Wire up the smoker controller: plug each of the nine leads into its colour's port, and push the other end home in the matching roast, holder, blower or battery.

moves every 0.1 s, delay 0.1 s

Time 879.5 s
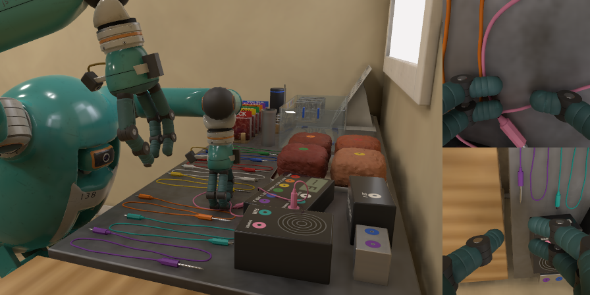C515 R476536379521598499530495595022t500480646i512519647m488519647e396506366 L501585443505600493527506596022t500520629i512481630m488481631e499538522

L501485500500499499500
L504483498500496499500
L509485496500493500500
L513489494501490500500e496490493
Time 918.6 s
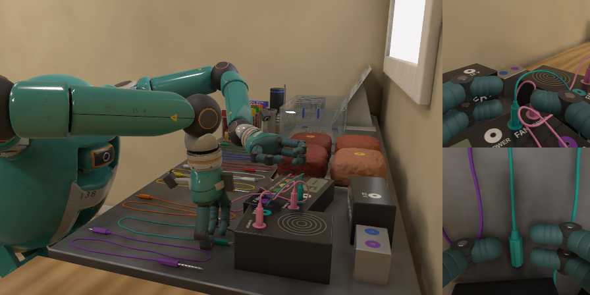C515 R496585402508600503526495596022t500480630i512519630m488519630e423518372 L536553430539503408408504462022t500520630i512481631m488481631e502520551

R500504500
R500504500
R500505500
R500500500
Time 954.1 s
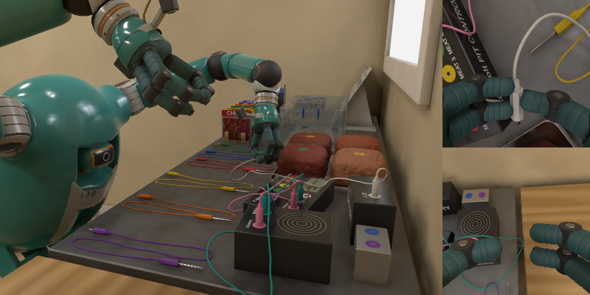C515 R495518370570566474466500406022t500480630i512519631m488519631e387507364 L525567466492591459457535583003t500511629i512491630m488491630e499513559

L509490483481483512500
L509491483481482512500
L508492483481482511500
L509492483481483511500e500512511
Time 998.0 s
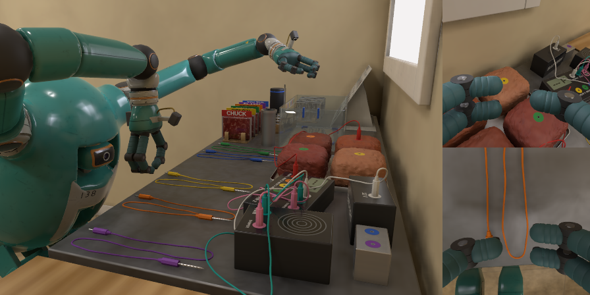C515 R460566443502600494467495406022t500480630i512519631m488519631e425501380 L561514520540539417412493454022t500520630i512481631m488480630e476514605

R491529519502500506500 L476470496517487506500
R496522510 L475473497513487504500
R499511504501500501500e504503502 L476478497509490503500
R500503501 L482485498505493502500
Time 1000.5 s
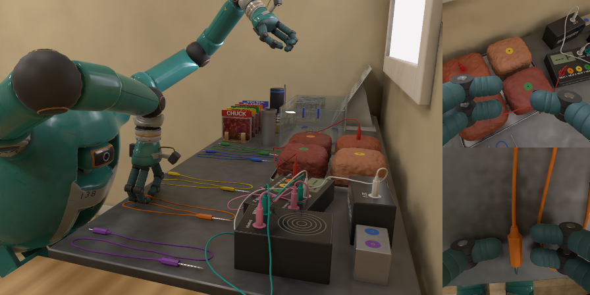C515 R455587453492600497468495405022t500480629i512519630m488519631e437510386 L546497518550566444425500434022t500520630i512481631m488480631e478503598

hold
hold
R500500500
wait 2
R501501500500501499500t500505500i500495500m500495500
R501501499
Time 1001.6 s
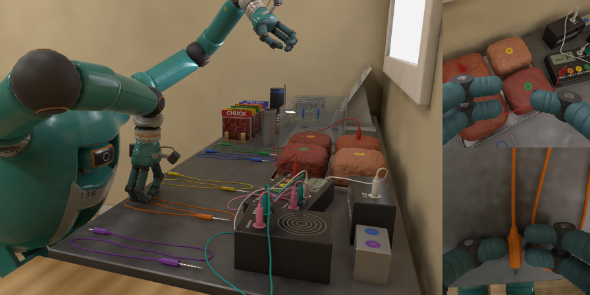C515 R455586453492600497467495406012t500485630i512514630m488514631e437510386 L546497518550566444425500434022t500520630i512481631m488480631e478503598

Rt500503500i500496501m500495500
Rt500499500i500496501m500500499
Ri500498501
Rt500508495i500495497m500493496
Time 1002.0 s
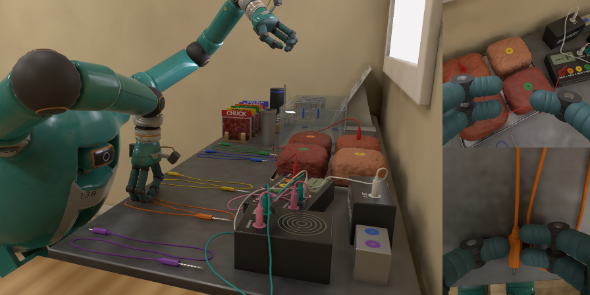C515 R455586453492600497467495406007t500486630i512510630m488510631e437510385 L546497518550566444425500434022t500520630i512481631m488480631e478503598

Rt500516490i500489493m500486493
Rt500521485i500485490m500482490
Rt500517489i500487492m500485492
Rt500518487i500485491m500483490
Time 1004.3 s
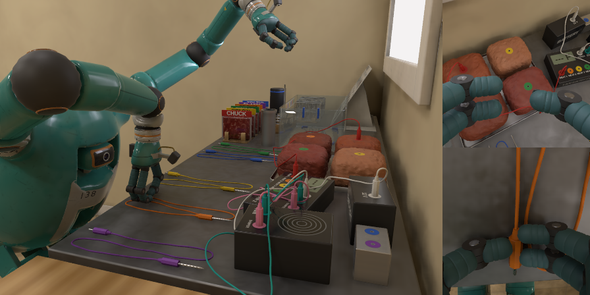C515 R455586453493600497467495406003t500489629i512509630m488509630e437510386 L546497518550566444425500434022t500520630i512481631m488480631e478503598

R510475488505497501500
R517470481511493499500
R524472477516490497500
R528477478519488493500
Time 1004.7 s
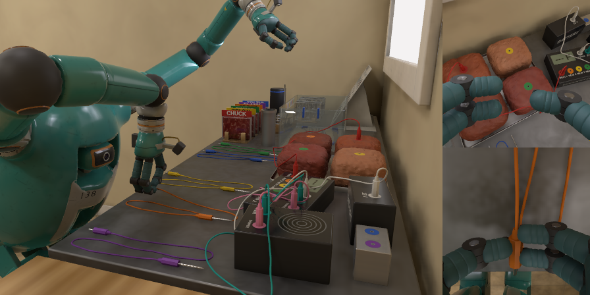C515 R459578449492600505472503404003t500489629i512509630m488509630e430509379 L546497518550566444425500434022t500520630i512481631m488480631e478503598

R528481482520487489500
R527485486520488486500e470512480
R526488489520489483500e473512484
R525490491519489481500
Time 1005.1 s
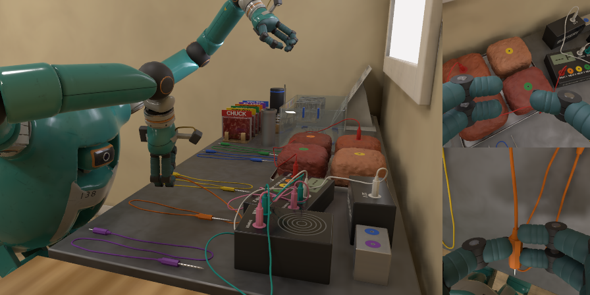C515 R472569441503594535492535407003t500489629i512509631m488509630e416515369 L546497518550566444425500434022t500520630i512481631m488480631e478503598

R523491493518490479500
R522492495516492477500
R521493496515494475500
R521494498514496474500
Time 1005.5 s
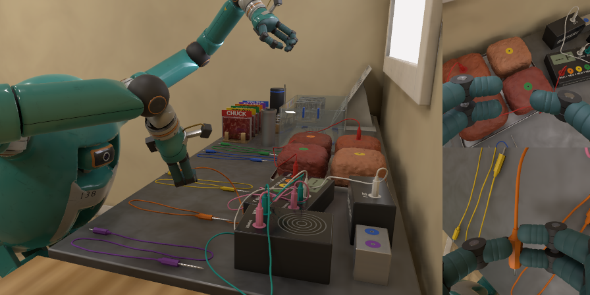C515 R483565439522576560520557420003t500489629i512509631m488509630e407522363 L546497518550566444425500434022t500520630i512481631m488480631e478503598

R522495499512498474500
R522495500510501473500
R522495501508503472500
R523495502506506472500
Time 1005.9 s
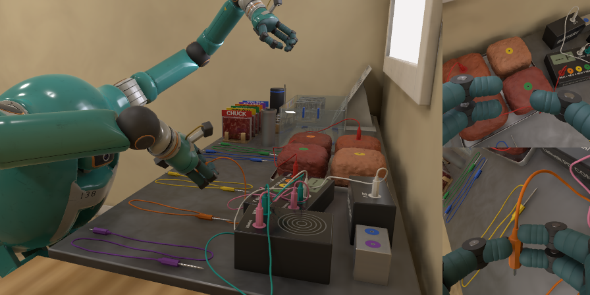C515 R493562439546550574546558433003t500489629i512509631m488509630e400530360 L546497518550566444425500434022t500520630i512481631m488480631e478503598

R525496503504509473500
R527496505501512475500
R527494507499514478500
R523493508498513483500e524471508
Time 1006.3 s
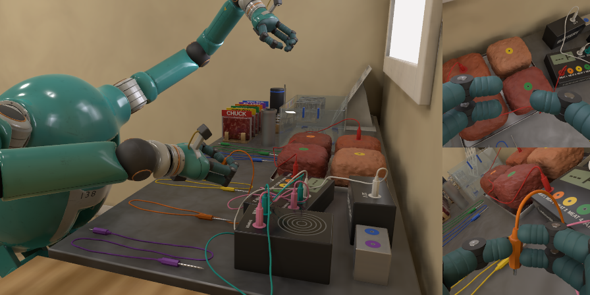C515 R503560440567525570557543430003t500489629i512509631m488509630e402538360 L546497518550566444425500434022t500520630i512481631m488480631e478503598

R520494505497512488500e524472510 Le500500500
R518498503496511492500e523477512
R518497503495511492500e524485512
R525496507492514492500e533483518
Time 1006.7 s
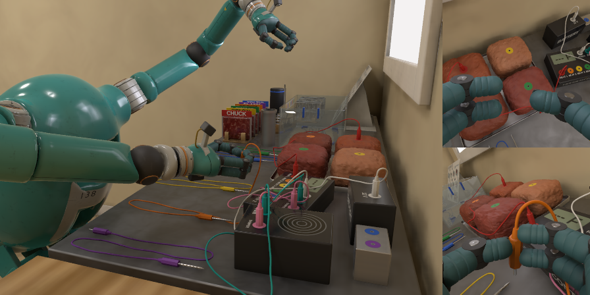C515 R514557443583510555551526418003t500489629i512509631m488509630e412527364 L546498518550566444425500434022t500520630i512481631m488480631e478503598

R534495511489518493500
R539496513486519495500
R540500514485518497500
R536504511488514498500
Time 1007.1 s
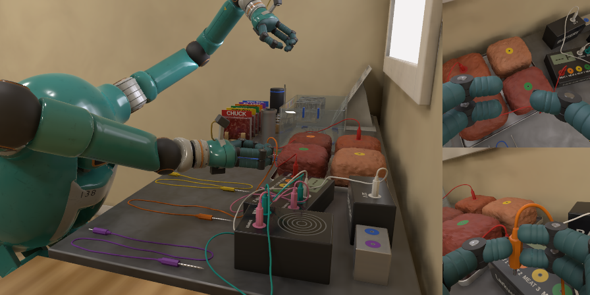C515 R526555446593506535535510407003t500489629i512509631m488509630e430519376 L546497518550566444425500434022t500520630i512481631m488480631e477502598

R529508509491510499500
R518507505495506499500
hold
hold
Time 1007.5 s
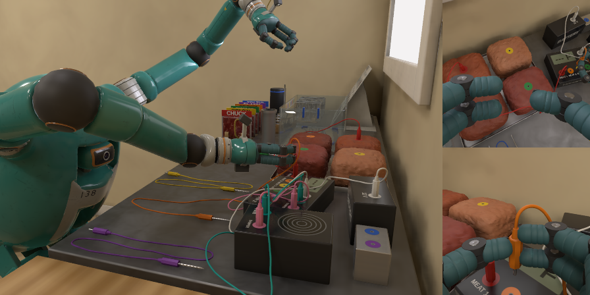C515 R541557450598507516516491402003t500489629i512509631m488509630e443517389 L546497518550566444425500434022t500520630i512481631m488480631e477503598

hold
hold
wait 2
R500500501
hold
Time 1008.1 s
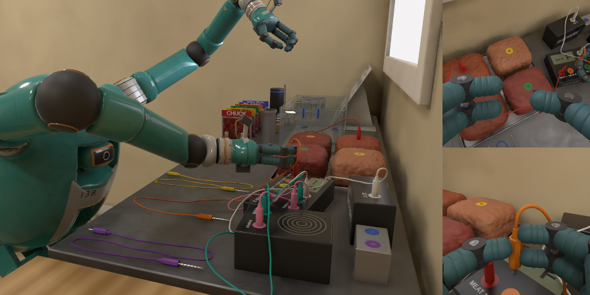C515 R541558450599507515516492402003t500489629i512509631m488509630e443517389 L546497518550566444425500434022t500520630i512481631m488480631e477503598

hold
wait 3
R501513501
R501523502
R500520502
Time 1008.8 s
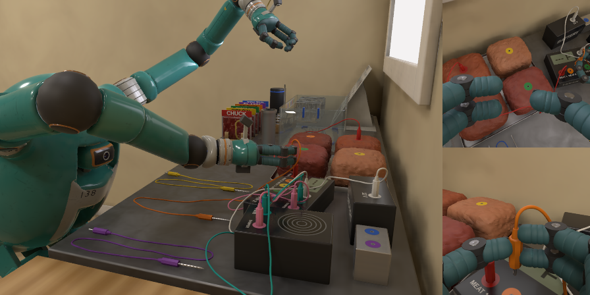C515 R541560451599507515516492402003t500489629i512509631m488509630e444519389 L546497518550566444425500434022t500520630i512481631m488480631e477503598

R500510501
R500506500
R500506500
R500506500
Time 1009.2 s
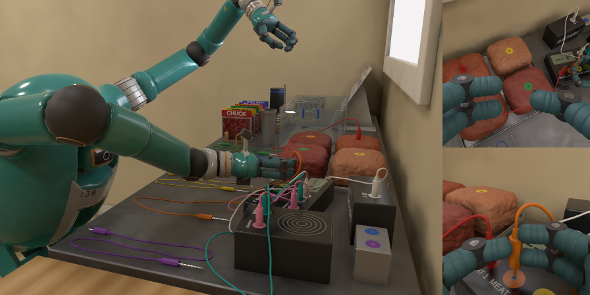C515 R541566451599507515516492402003t500489629i512509631m488509630e446523390 L546497518550566444425500434022t500520630i512481631m488480631e477503598

R500506500
R500505500
R500505500
hold
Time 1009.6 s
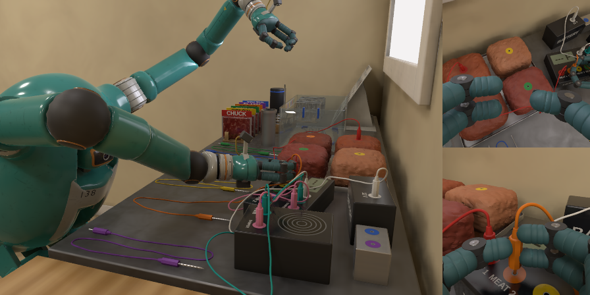C515 R541567451599507515516492402003t500489629i512509631m488509630e446524390 L546497518550566444425500434022t500520630i512481631m488480631e477503598

hold
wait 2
R500508500500500501500
R500513499
R499515499500500502500
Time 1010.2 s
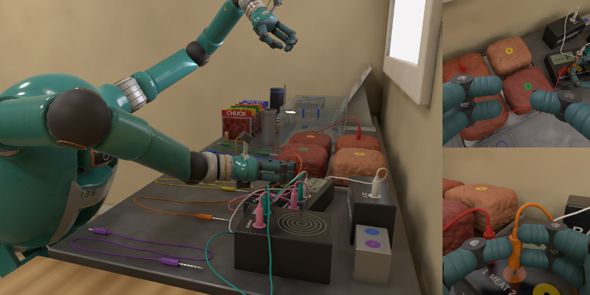C515 R541567451599507515516492402003t500489629i512509631m488509630e446525390 L546497518550566444425500434022t500520630i512481631m488480631e477503598

R499519499
R499522499499500504500
R499525499
R499522499
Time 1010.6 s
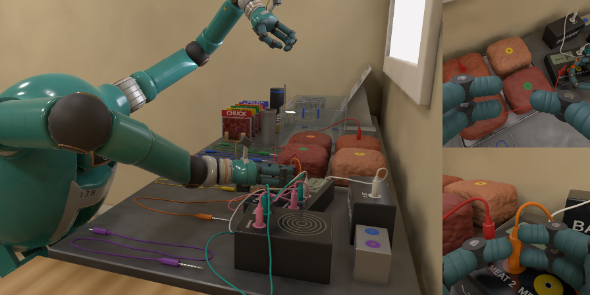C515 R541570451599507515516491402003t500489629i512509631m488509630e446526390 L545497518550566444425500434022t500520630i512481631m488480631e477503598

hold
R500517499500500503500e502502502
R500512499500500502500
R500507499500500501500
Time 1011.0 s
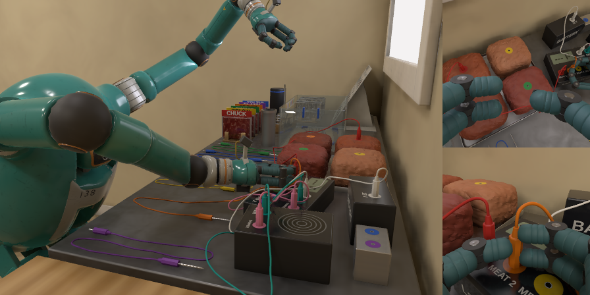C515 R541570451599507515515491402003t500489629i512509631m488509630e447526391 L545497518550566444425500434022t500520630i512481631m488480631e477503598

R501503500501500500500
R501502500
hold
hold
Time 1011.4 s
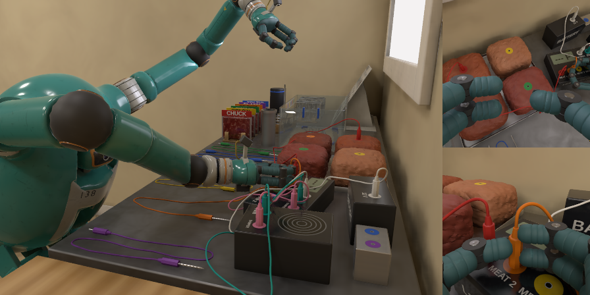C515 R541570451599507515515492402003t500489629i512509631m488509630e447525391 L546497518550566444425500434022t500520630i512481631m488480631e477503598

R501500500
hold
hold
hold
R500500500
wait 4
Rt500512491i500491493m500489493
Rt500500498i500502498m500501498
Rt500492501i500510500m500509500
Rt500491501i500511500m500510500
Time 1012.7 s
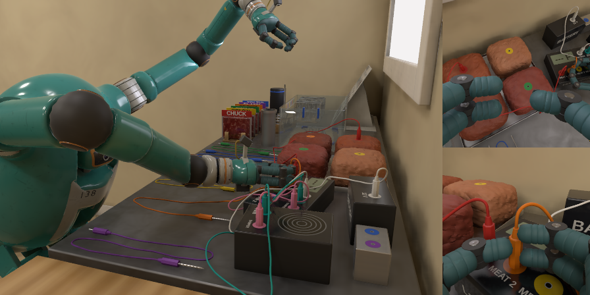C515 R541569451599507515515492402004t500488629i512509630m488510630e447525391 L546497518550566444425500434022t500520630i512481631m488480631e477503598

Rt500490501i500511501m500510501
Rt500495501i500504501m500505501
Rt500499500m500501500
R498500500i500499500
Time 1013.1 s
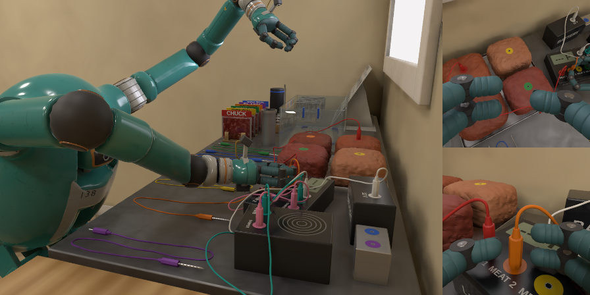C515 R541569451599507515515492402024t500479629i512520631m488520630e447525391 L546497518550566444425500434022t500520630i512481631m488480631e477503598

R492499499m500499500
R484495497t500501500
R474484496
R469474496
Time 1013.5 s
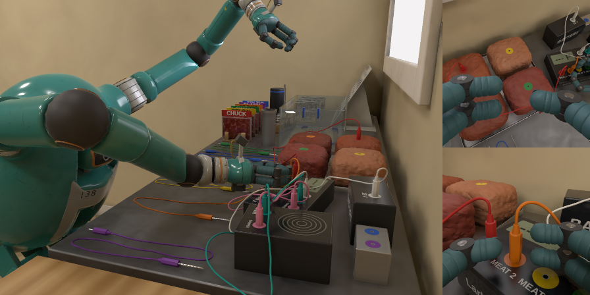C515 R537569451599507515515492401023t500479629i512520631m488519630e445524389 L546497518550566444425500434022t500520630i512481631m488480631e477503598

R472475496502501501500
R477481495506503502500
R481488494514507504500
R482494493520511506500
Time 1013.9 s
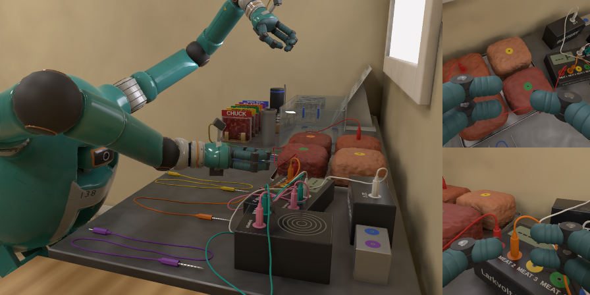C515 R525558448599508513513496401022t500480629i512520631m488519630e437517383 L546497518550566444425500434022t500520630i512481631m488480631e477503598

R483498493523513507500
R485500493524513507500
R487501494524514507500
R488502494524515506500e504503502
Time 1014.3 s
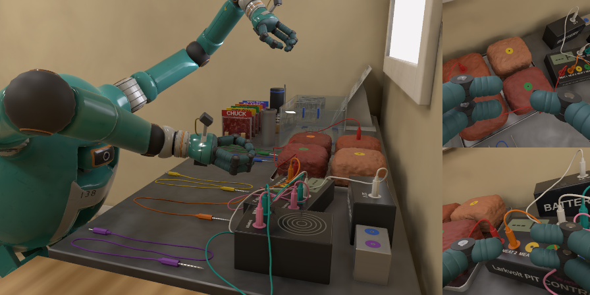C515 R518557445599515500496525403022t500480629i512520631m488519630e436517381 L546497518550566444425500434022t500520630i512481631m488480631e477503598

R489503495524515505500e505502504
R490503495525515505500
R491503495524516505500
R491503495524516505500
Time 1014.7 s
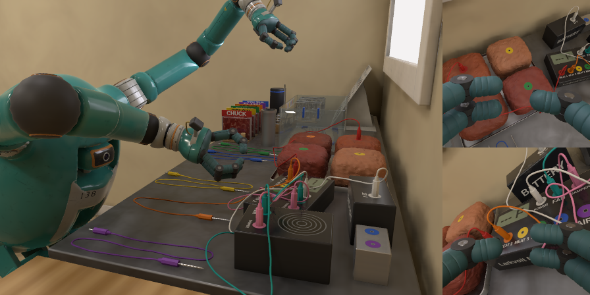C515 R513558442595529485470560426022t500480629i512520631m488519630e437519382 L546498518549566444425500434022t500520630i512481631m488480631e478503598

R491504495524516504500
R492503494523517504500
R492504495523518504500
R492504496523518504500
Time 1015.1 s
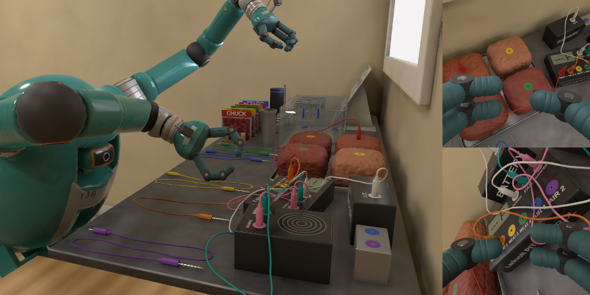C515 R508560439587543474450578463022t500480629i512520631m488519630e439521383 L546497518550566444425500434022t500520630i512481631m488480631e478503598

R492504495522518503500
R493503494521518503500
R493503495522519504500
R492504495522520504500
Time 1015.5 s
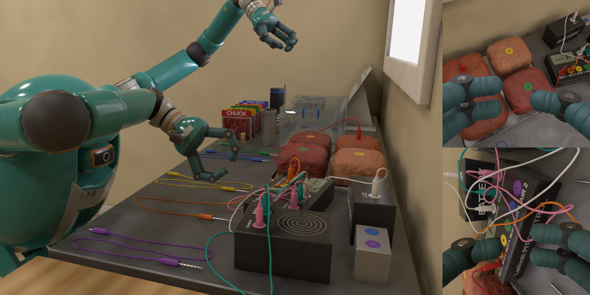C515 R505562437576557469441581506022t500480629i512520631m488519630e440525383 L546497518550566444425500434022t500520630i512481631m488480631e478503598

R493504495520520503500
R493505495520520503500
R493505495520520504500e497497498
R493505494520521505500e494490496
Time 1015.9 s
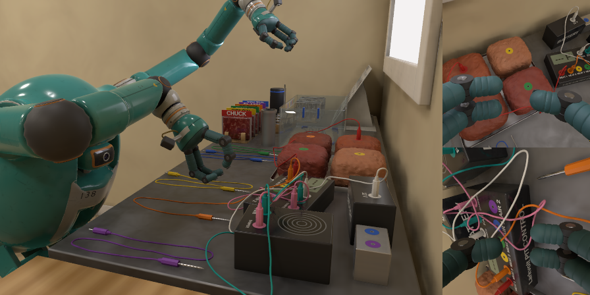C515 R502564435564570468444571543022t500480629i512520631m488519630e440528383 L546497518550566444425500434022t500520630i512481631m488480631e478503598

R492504494519522505500
R492505494518522505500
R493507493518522505500
R493506493518522506500
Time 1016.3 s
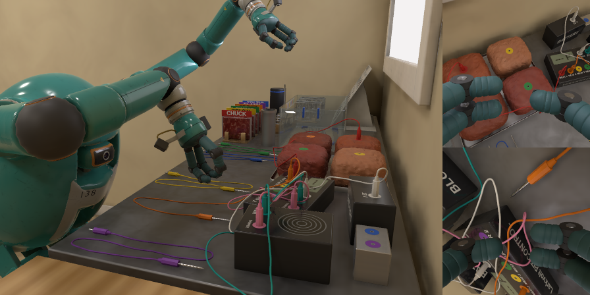C515 R497567432546585473463546581022t500480629i512520631m488519630e438527381 L546497518550566444425500434022t500520630i512481631m488480631e477503598

R492507494517522507500
R492508494516523507500
R493511493516523507500
R493512493515523508500
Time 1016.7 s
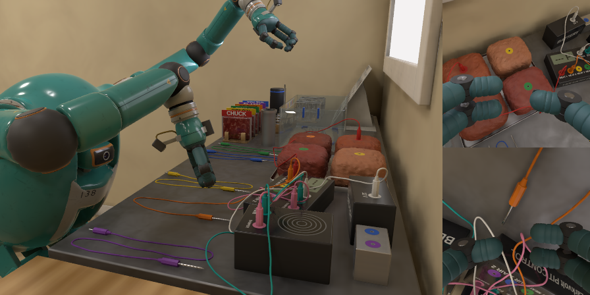C515 R494569430531593482488523597022t500480629i512520631m488519630e436531378 L546497518550566444425500434022t500520630i512481631m488480631e477503598

R494514494514521509500
R496515496512519508500
R498515497510515507500
R499514498507511506500
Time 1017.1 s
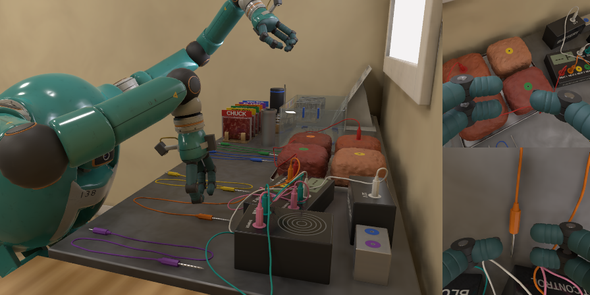C515 R490576427514599497523500597022t500480629i512520631m488519630e433536376 L546497518550566444425500434022t500520630i512481631m488480631e477503598

R500508499503506503500
R500503500
hold
R500500500
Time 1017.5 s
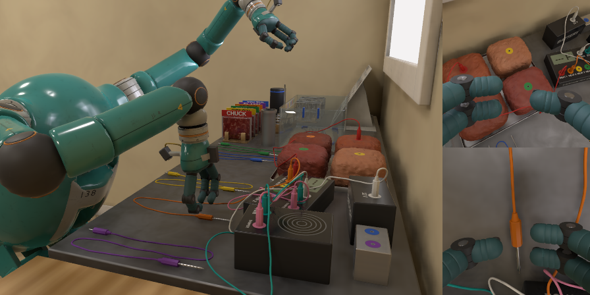C515 R490580427508600502534495594022t500480629i512520631m488519630e433538375 L546497518550566444425500434022t500520630i512481631m488480631e477503598

R500500500
R500502500
R500505501
R500506501501499500500
R500506501
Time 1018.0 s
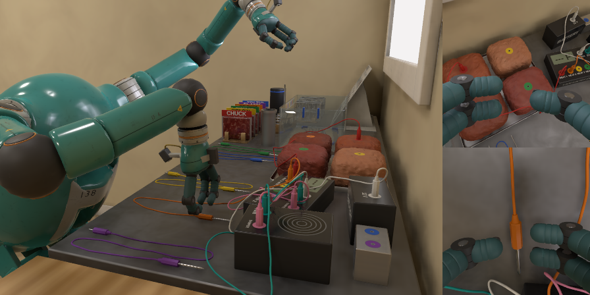C515 R490581427508600502534495594022t500480629i512520631m488519630e433539375 L546497518550566444425500434022t500520630i512481631m488480631e477503598

R500505500
R500505500
R500505500
R500505501
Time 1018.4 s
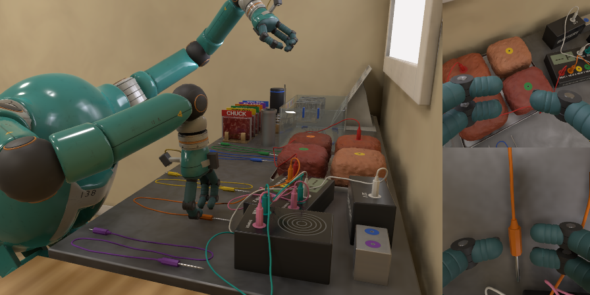C515 R490583427508600503533495594022t500480629i512520631m488519630e432540375 L546497518550566444425500434022t500520630i512481631m488480631e477503598

R500505501
R500504500
R500504500
R501504500
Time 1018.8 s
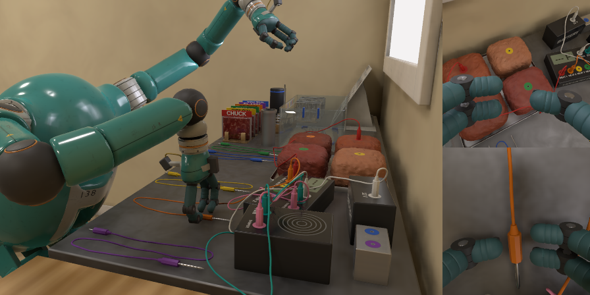C515 R490585428508600503533495594022t500480629i512520631m488519630e432541375 L546497518550566444425500434022t500520630i512481631m488480631e477503598

R501505500
R500505500
R500500500
hold
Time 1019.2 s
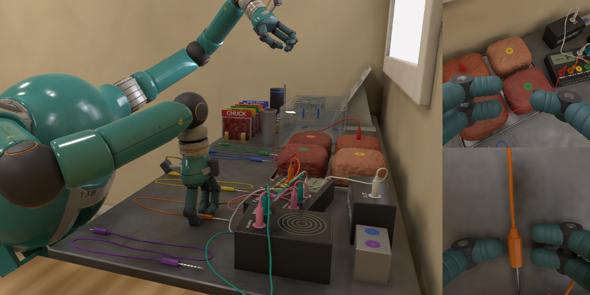C515 R490587428508600503533495594022t500480629i512520631m488519630e432542375 L546497518550566444425500434022t500520630i512481631m488480631e477502598

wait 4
Ri500499500m500499500
R499500500500499500500t500504500i500495500m500495500
R499501499
Rt500504500i500495500m500495500
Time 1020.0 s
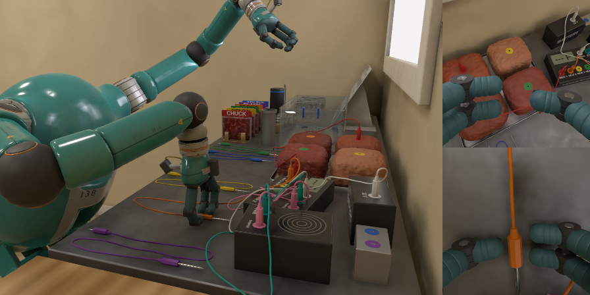C515 R490587428508600503532495595018t500482629i512517631m488517630e432542375 L546497518550566444425500434022t500520630i512481631m488480631e477503598

Rt500503500i500495500m500495500
Rt500503500i500495500m500495500
Ri500495500m500495500
Rt500503500i500495500m500495500
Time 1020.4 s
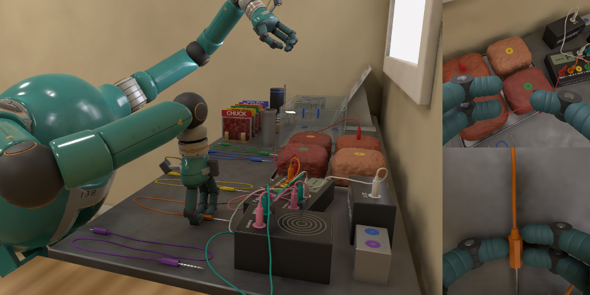C515 R490587427508600503532495595009t500485629i512512630m488511631e432542375 L546497518550566444425500434022t500520630i512481631m488480631e477503598

Rt500498500i500495500m500501500
Rt500506496i500495497m500495497
R500501500t500514491i500490493m500489493
Rt500517488i500489491m500486491
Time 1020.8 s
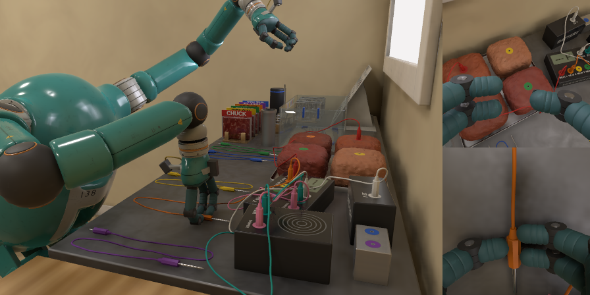C515 R490587427508600503532495595006t500486629i512508630m488510630e432542375 L546497518550566444425500434022t500520630i512481631m488480631e477503598

Rt500513492i500491494m500490494
R500497501t500513492i500489494m500488494
R500485502499498498500
R500472503498496497500
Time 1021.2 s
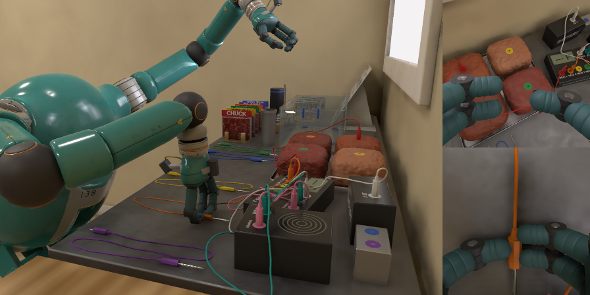C515 R490586428508600503532495595004t500488628i512508630m488509630e432542375 L546497518550566444425500434022t500520630i512481631m488480631e477503598

R500464506494491493500
R500462508491486489500
R501463509488483487500
R502466508485482486500e502473504
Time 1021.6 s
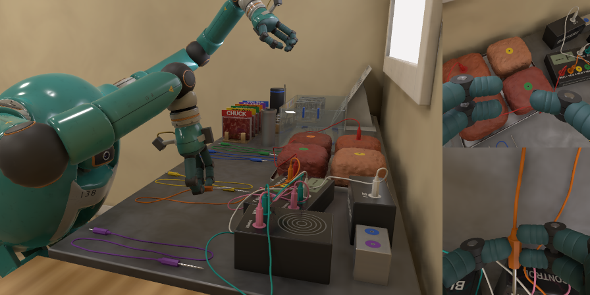C515 R490570430522598495515502599004t500488628i512508630m488509630e434535376 L546497518550566444425500434022t500520630i512481631m488480631e477502598

R503470508484482486500e500469504
R503472508483483486500e501473506
R503474509482483487500e501472508
R504476509481484488500e501472509
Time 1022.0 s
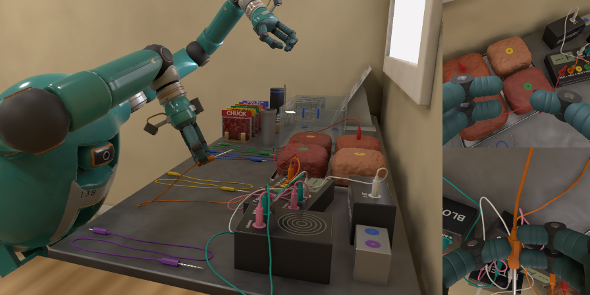C515 R492557433545587481491526596004t500488628i512508630m488509630e434523378 L546497518550566444425500434022t500520630i512481631m488480631e477502598

R504478509479484489500e504478511
R505478509478484491500e506482512
R506479508478485492500e502475513
R506480508478485492500e500475513
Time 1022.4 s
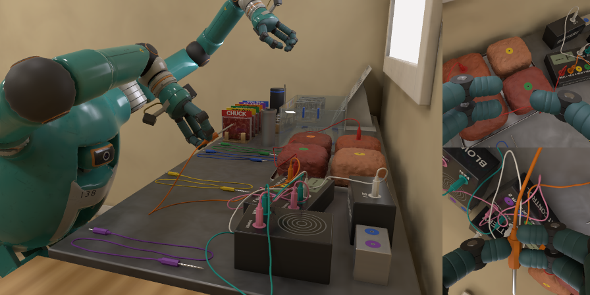C515 R495546437564570469475557578004t500488628i512508630m488509630e436513383 L546497518550566444425500434022t500520630i512481631m488480631e477503598

R506481509477485493500e503483513
R507482509476486494500e505487513
R508483509475487495500e504486512
R509483509475487496500
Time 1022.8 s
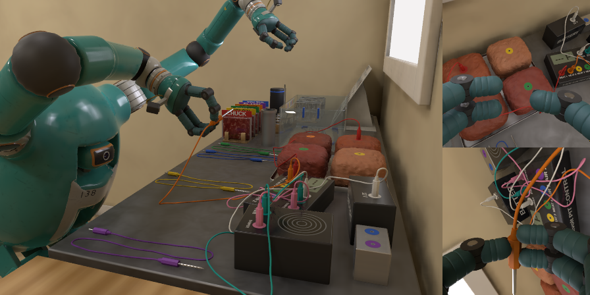C515 R498537441578550463468583546004t500488628i512508630m488509630e437504388 L546497518550566444425500434022t500520630i512481631m488480631e477502598

R510483509475487497500
R511484510475487498500
R511485510475487498500
R512485510475487499500
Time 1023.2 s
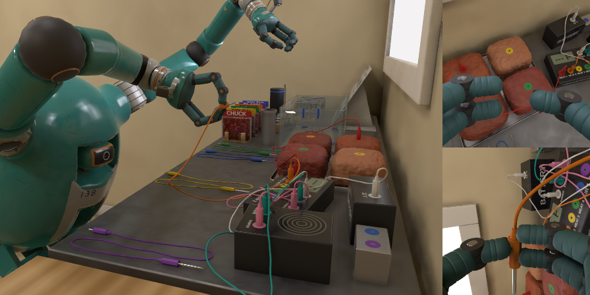C515 R503530445588532464467594504004t500488628i512508630m488509630e438498393 L546497518550566444425500434022t500520630i512481631m488480631e477503598

R513486511475488499500
R515488512474488499500
R516489512474487500500
R516490512474487501500
